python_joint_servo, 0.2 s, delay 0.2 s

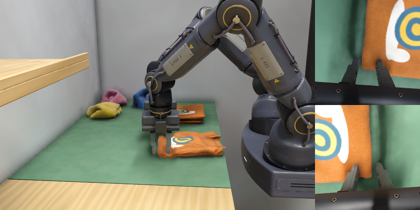R joints -8 47 24 94 -36 55 -46, 462 1 801, -2 12 -99, 99 12 0, 33. L joints 3 33 16 106 -31 48 -50, 447 134 802, 2 -11 -99, -99 -12 0, 33. Torso joints 401. Base. Camera 334 1092 1192, 12 -96 -25, -99 -12 -2
right.servo_j([-0.146, 0.827, 0.425, 1.632, -0.633, 0.958, -0.797])
right.gripper.move(0.033)
left.servo_j([0.054, 0.575, 0.288, 1.856, -0.538, 0.834, -0.877])
left.gripper.move(0.033)
torso.move(0.401)
base.move(0.000, 0.000, 0.000)

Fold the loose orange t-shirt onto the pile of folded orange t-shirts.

right.servo_j([-0.147, 0.824, 0.424, 1.642, -0.633, 0.953, -0.792])
right.gripper.move(0.016)
left.servo_j([0.053, 0.570, 0.288, 1.867, -0.537, 0.830, -0.873])
left.gripper.move(0.016)
